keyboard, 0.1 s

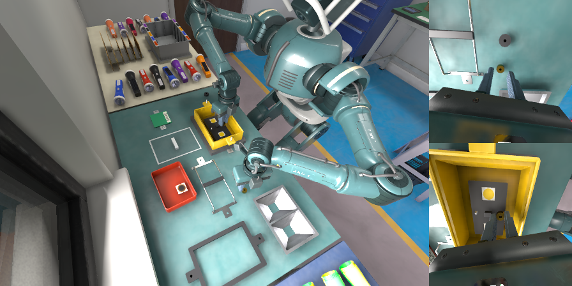R 72 642 595, -1 100 0, 74 0 68, 17. L 143 646 300, 0 100 0, 97 0 26, 30. Base. Camera 690, 4 80 60, 100 -5 0

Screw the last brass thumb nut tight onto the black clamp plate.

R> x17 L> f6
